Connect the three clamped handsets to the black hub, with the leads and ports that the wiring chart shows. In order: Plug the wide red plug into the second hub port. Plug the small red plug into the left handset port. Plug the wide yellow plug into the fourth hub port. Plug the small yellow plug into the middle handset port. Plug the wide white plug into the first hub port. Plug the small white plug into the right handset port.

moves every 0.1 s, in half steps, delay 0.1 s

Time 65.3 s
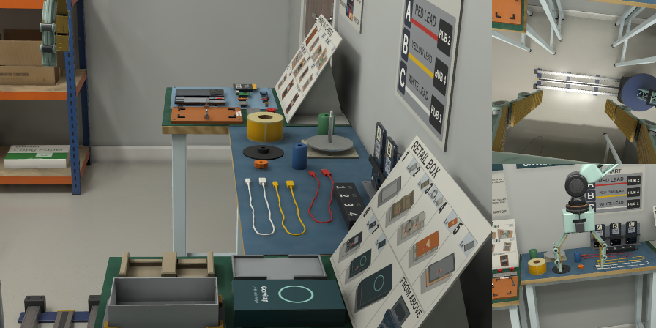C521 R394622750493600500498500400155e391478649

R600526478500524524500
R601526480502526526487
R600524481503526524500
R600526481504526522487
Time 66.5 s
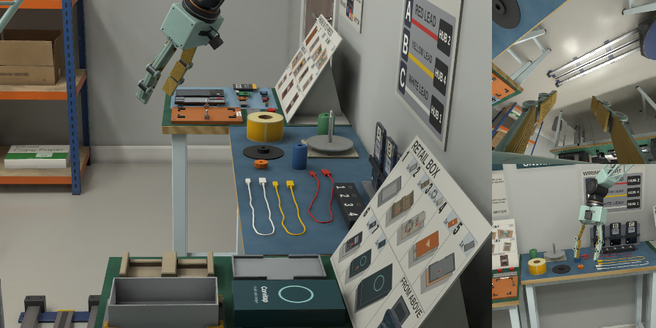C521 R459639738455585528442497419091e449490639

R599530483511528512500
R599530483512530511487
R597526482512530511500
R600528481513530509487
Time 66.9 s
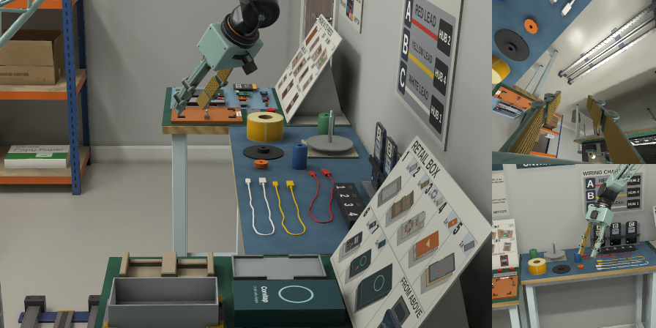C521 R481646734455577544426495433069e465496633

R600528481513528509500
R599530483513528506495
R601530484511530505500
R598530485512530503500
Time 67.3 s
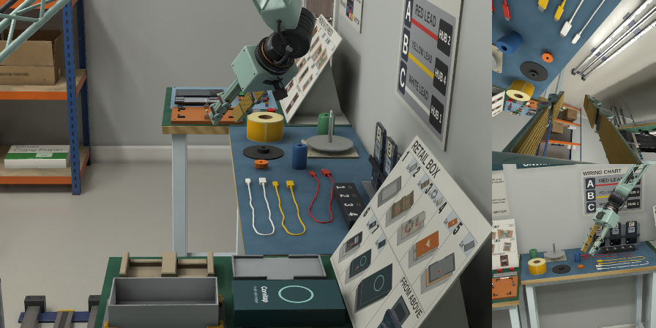C521 R503652730461570559414495449055e480504627

R601530484513528502500
R599532483513528502500
R598532485512528501500
R598532487512528501500
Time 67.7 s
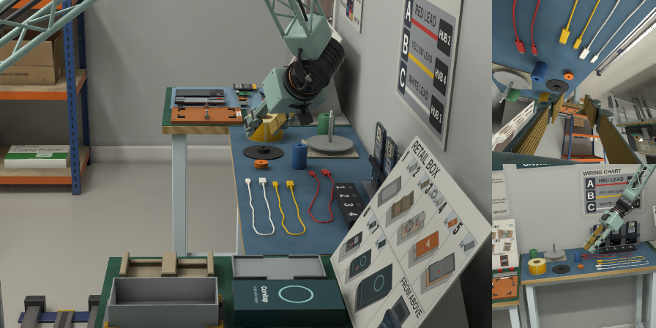C521 R525659726472564572406496466055e492512621

R598534487511528498500
R598534487509528497500
R596536491509528497500
R592540493511528495500
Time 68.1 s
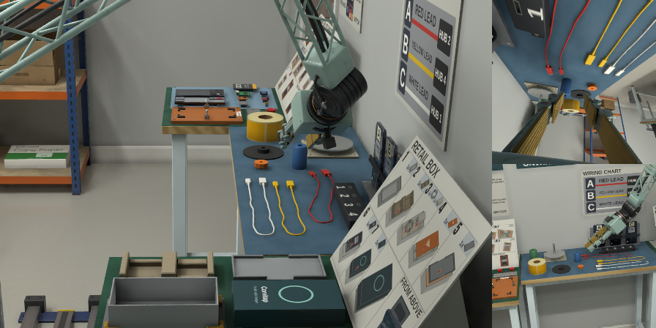C521 R547667724486558580401497484055e501522617

R575538496509522494500
R549532502505516496500
R525520505504512498500
R507508505
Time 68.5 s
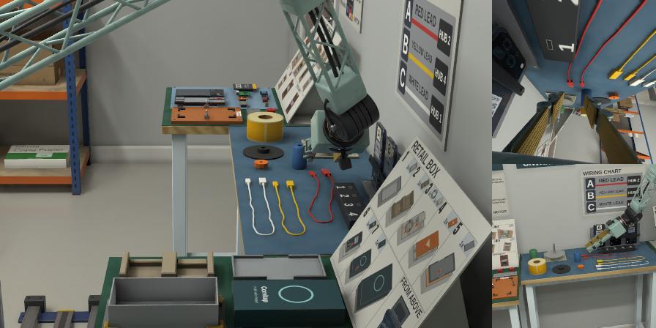C521 R559674723495554584400498495055e506530616

hold
hold
hold
R499500502
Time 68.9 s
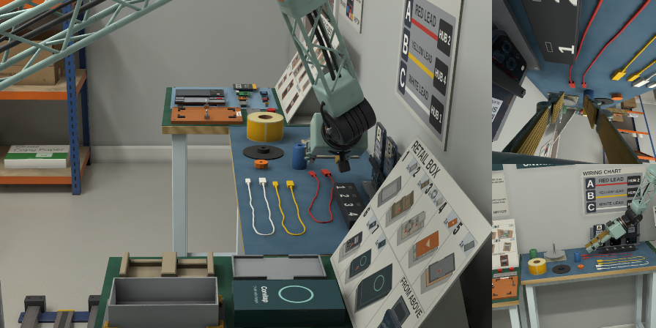C521 R559674723497554584400499497055e506530616

hold
hold
R499500502
hold
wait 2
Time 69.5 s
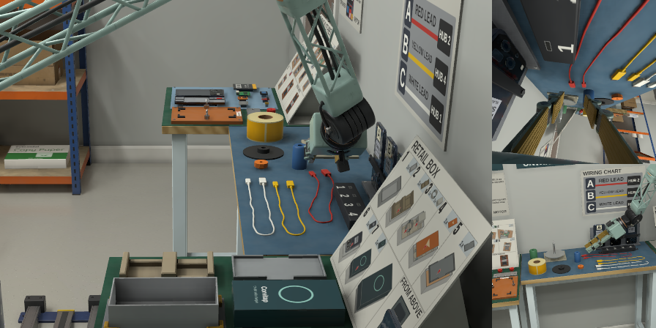C521 R558674724497554584400500497055e506530617

R505504511501500498472
R509510518
R510522524
R510528521
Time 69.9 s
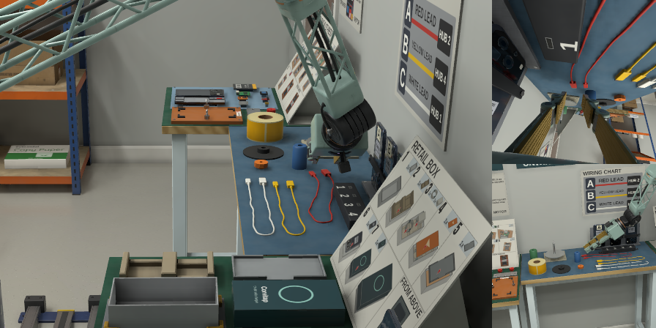C521 R560676727497554584400500496029e506533619

R505534513500500500500
R503530507
R501524503
R501518503
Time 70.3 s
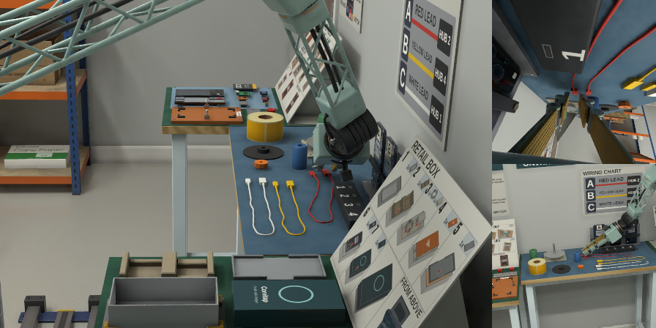C521 R561683729497554584400500496027e508540620

hold
hold
hold
R500500500498500499474
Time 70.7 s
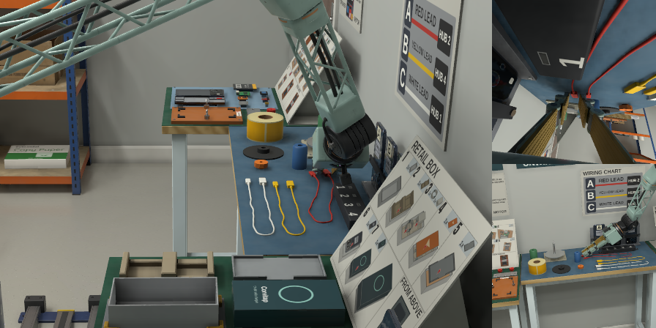C521 R561683729497554584400500496027e508540621

hold
hold
hold
hold
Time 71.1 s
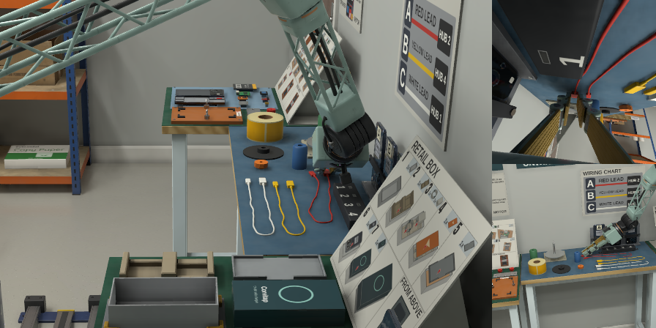C521 R561683729497554584400500496016e508540621

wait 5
R501502498
hold
hold
R500482493496498492500
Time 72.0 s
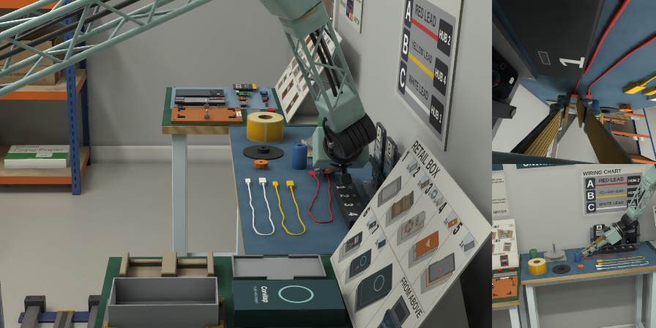C521 R561683729497554584400500496016e508540621

R499462484492496483500
R495458479485492475500
R496472481480488472500
R496480478480488469500
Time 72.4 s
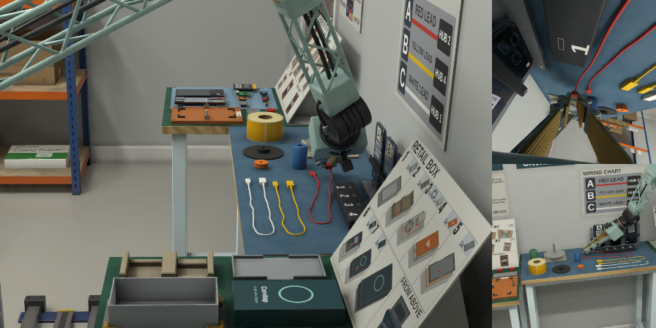C521 R561676725502561580402517490016e503528619

R496480473478488468500
R495482472477486470500
R495486472476486471500
R496486471479486471500
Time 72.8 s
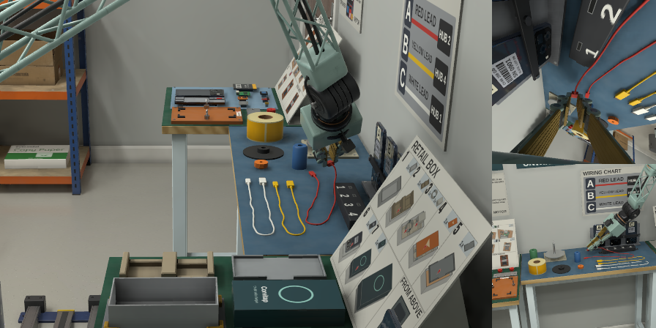C521 R560672719510570571410537476016e496517619

R496488471476486471500
R497488469475484473500
R496490471475484473500
R495492468475484473500
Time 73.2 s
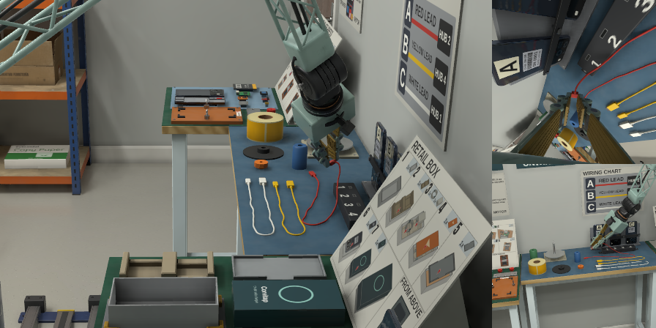C521 R559669713518577561423550459016e490508619

R494494469475484473500
R497492469475484476500
R497494466473482476500
R497496466473482476500
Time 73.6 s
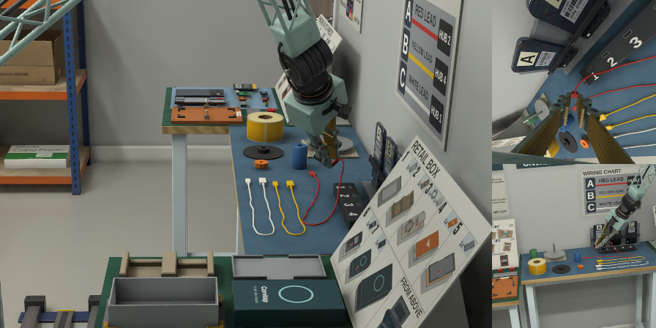C521 R559668706525583550441554441016e484502620

R497496469474482478500
R497498469473482476500
R497498466471482478500
R498498467473484479500
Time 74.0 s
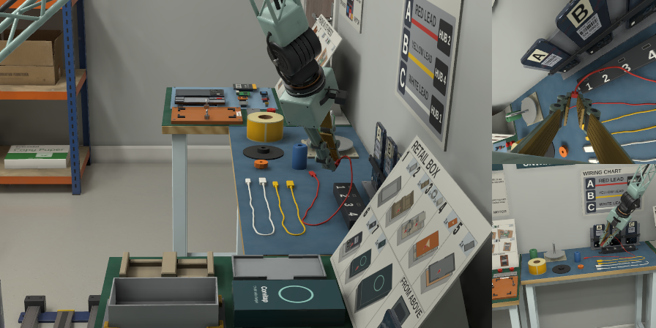C521 R559666699533586539460550423016e479497621

R497504469474484482500
R500502471475484483500
R501502470474484482500
R495508461471484485500
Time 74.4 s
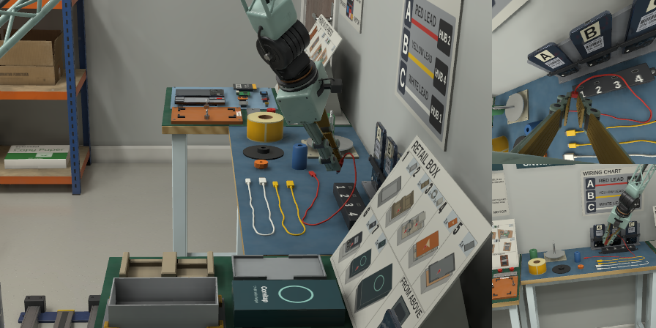C521 R557668691539588527476538411016e476496623

R515490481472482481500
R499512463469484486500
R508504467467482485500
R515506471470482484500
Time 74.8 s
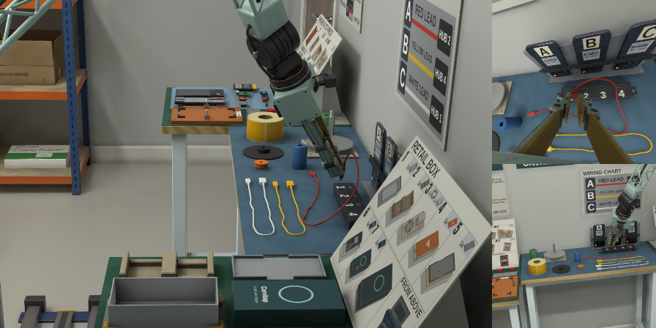C521 R560667686547587516494521402016e473496626

R517508475469484486500
R520508482475488487500
R521510490482492490500
R518508495
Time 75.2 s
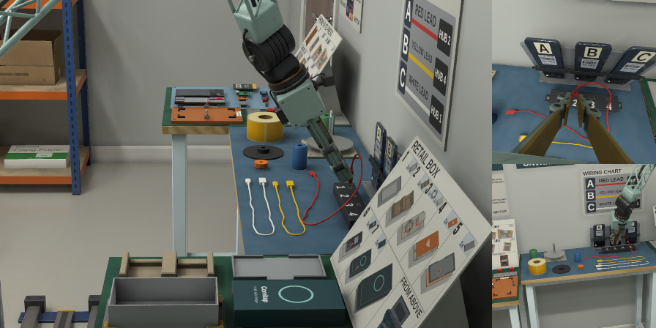C521 R565668681553585506505503400016e473499629

R510504500497500498500
R503500499
hold
hold
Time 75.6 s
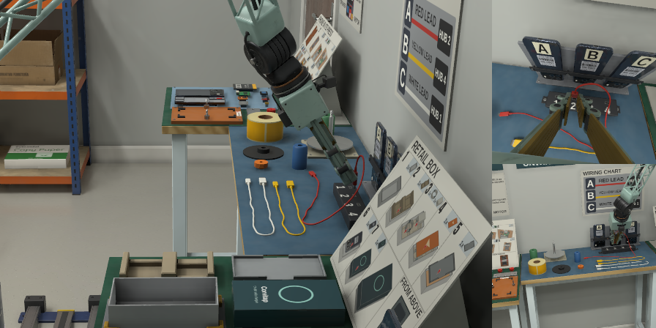C521 R566669681554584504506502400016e474500630

hold
hold
R501508498498500499500
R503518499
R502520501498500499500
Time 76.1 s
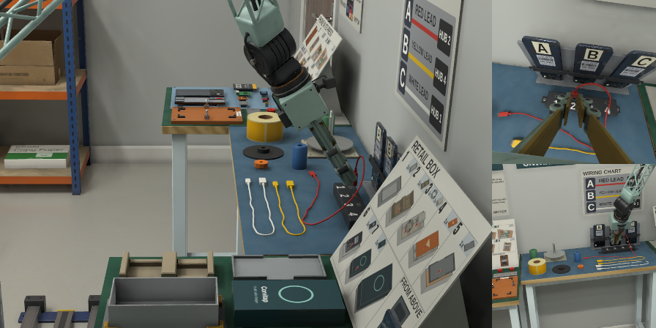C521 R566670681554584504506501400016e474502630

R500516500
R500512500
R500512500
R500514500
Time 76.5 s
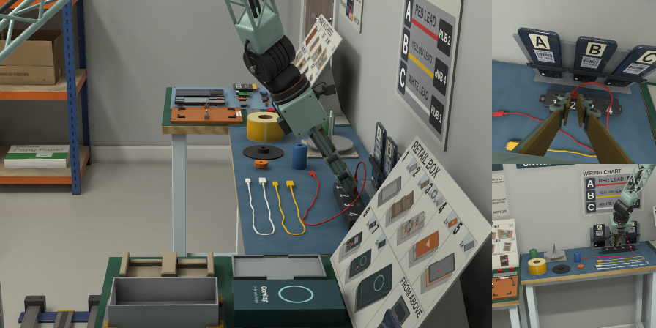C521 R566674681554584503506500400016e475504632

R500516500
R500520500
R500522500
R500522500
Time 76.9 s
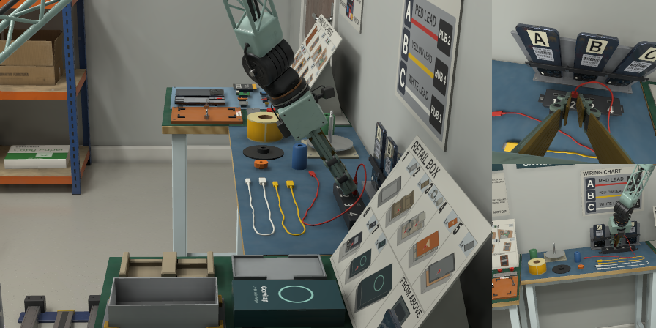C521 R566675681555583503505501400016e475505633

R500516500
R500504500
R500498500
R500496500
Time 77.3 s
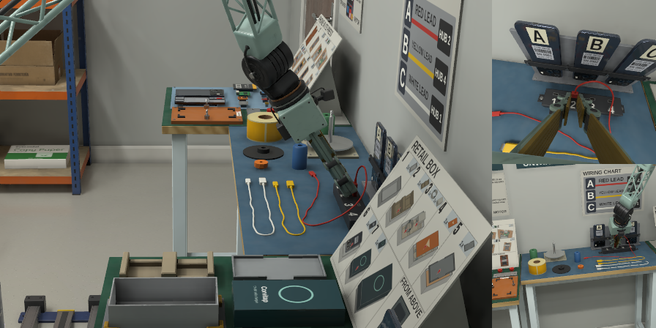C521 R566676681554584503505500400016e476505632

hold
hold
R499498502499500502510
R497500501
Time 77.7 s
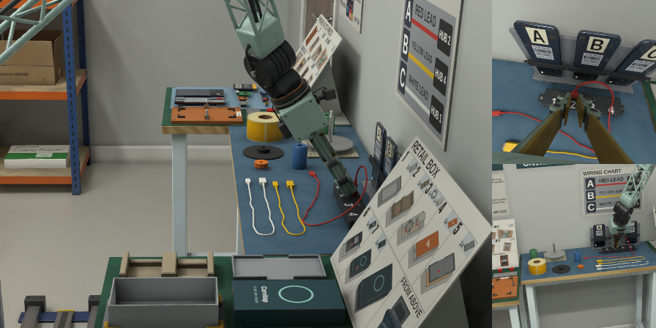C521 R566675681553584503505500400016e476505632

hold
R500500500
hold
hold
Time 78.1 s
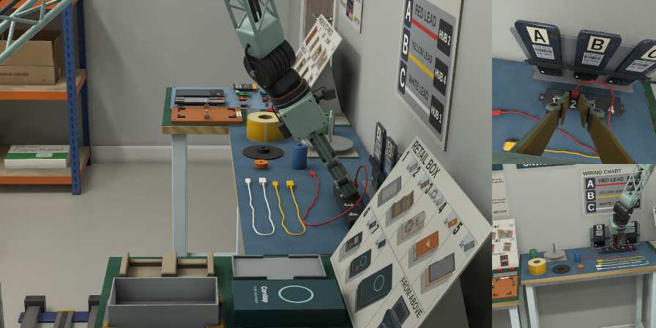C521 R566675681554584503506500400026e476505632

hold
hold
R481494504505502503500
R461488507513506506500
R460484512521512512500
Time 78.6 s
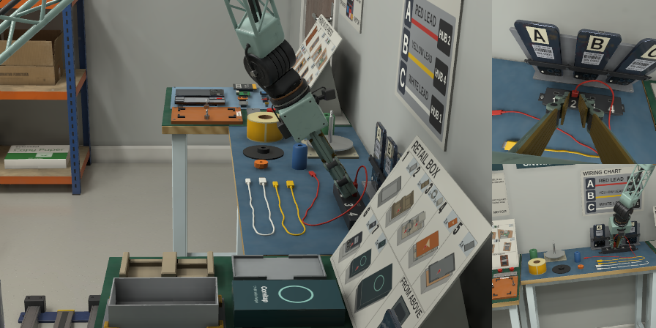C521 R563675682553585505505503400026e474502631

R473490515526516515500
R481494516528518516500
R482492519529518518500
R485492521528518519500
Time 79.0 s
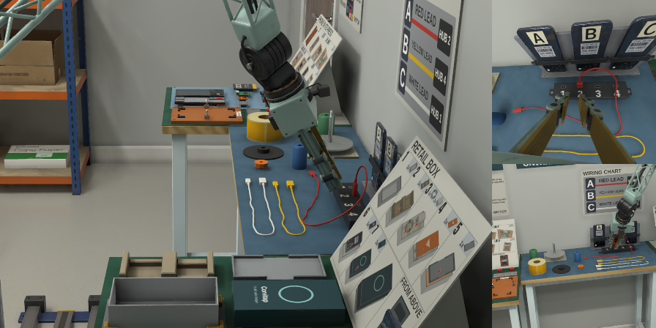C521 R557672685546587515491522403026e474498627

R486494524528518519500
R487494525528518519500
R490494525528518519500
R493494524528518519500
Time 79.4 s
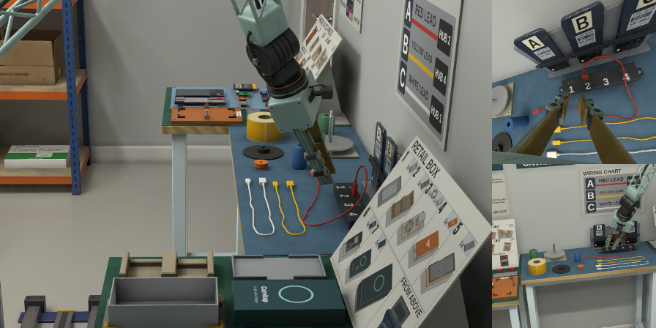C521 R554670690538589526473538411026e476496623

R494496527527516521500
R495496528526516522500
R498496528525518524500
R498496528525518524500
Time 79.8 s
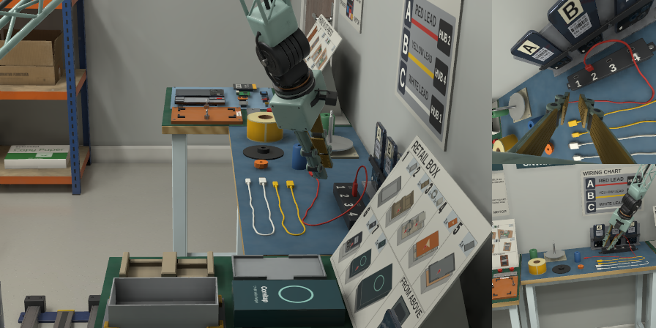C521 R553669696529588538455548425026e479497620

R500496529525516524500
R501496530525516524500
R501496530525516524500
R501496530524516526500
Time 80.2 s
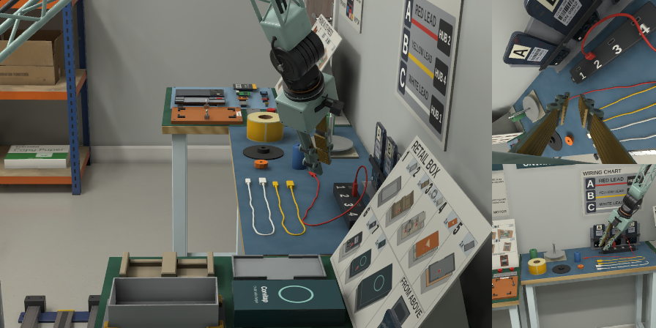C521 R552669702520585549437549440026e484500618

R501498530524516526500
R501500530522516527500
R503500531522514527500
R504500529521514529500
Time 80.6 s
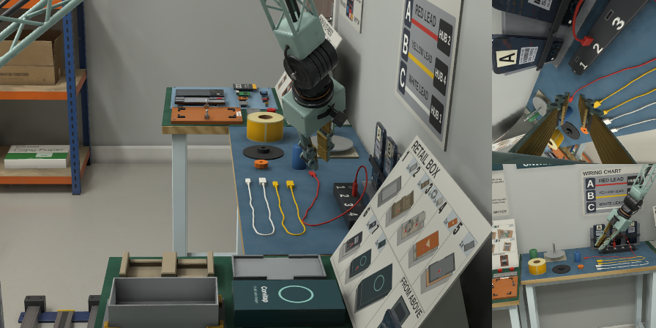C521 R552668709511580559421543457026e489505617

R502502528521514529500
R504504529521514529500
R504506529519512530500
R504508529517510531500
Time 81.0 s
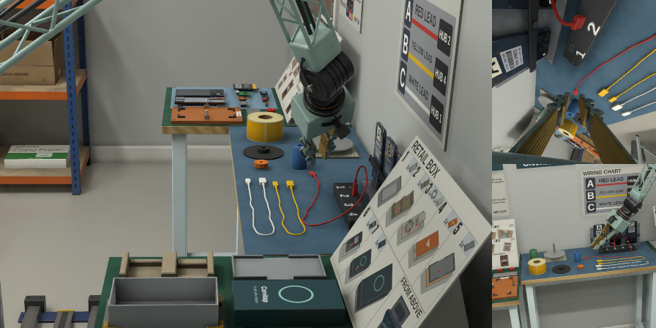C521 R553669715502573569409529471026e496513617

R504508529519510532500
R502514526517510531500
R501516523516510530500
R500512517513508523500
